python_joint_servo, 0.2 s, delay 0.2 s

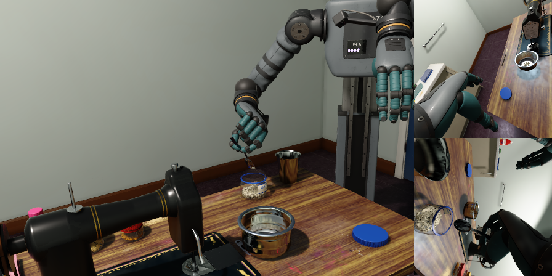R joints -13 39 9 121 -139 40 121, 469 -296 132, 71 -38 -59, 55 83 12, 0, tips 18 37 105, 19 54 107, 6 45 63, -10 43 56, -22 42 51. L joints 87 21 -75 100 53 -95 72, 496 11 253, 0 0 -100, -100 0 0, 96, tips 15 12 123, 21 -106 124, 4 -106 125, -13 -107 122, -28 -104 102. Torso joints 715. Camera 1282 -79 450, -89 -32 -31, -32 95 -7
right.servo_j([-0.231, 0.685, 0.165, 2.118, -2.426, 0.699, 2.116])
right.gripper.move(0.000)
right.move_thumb(0.018, 0.037, 0.105)
right.move_index(0.019, 0.054, 0.107)
right.move_middle(0.006, 0.045, 0.063)
right.move_ring(-0.010, 0.043, 0.056)
right.move_little(-0.022, 0.042, 0.051)
left.servo_j([1.512, 0.371, -1.301, 1.747, 0.926, -1.656, 1.258])
left.gripper.move(0.096)
left.move_thumb(0.015, 0.012, 0.123)
left.move_index(0.021, -0.106, 0.124)
left.move_middle(0.004, -0.106, 0.125)
left.move_ring(-0.013, -0.107, 0.122)
left.move_little(-0.028, -0.104, 0.102)
torso.move(0.715)

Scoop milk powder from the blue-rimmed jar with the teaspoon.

right.servo_j([-0.224, 0.687, 0.162, 2.112, -2.424, 0.701, 2.115])
right.move_thumb(0.020, 0.051, 0.098)
right.move_index(0.022, 0.040, 0.097)
right.move_little(-0.021, 0.041, 0.052)
left.servo_j([1.512, 0.371, -1.301, 1.748, 0.926, -1.656, 1.259])
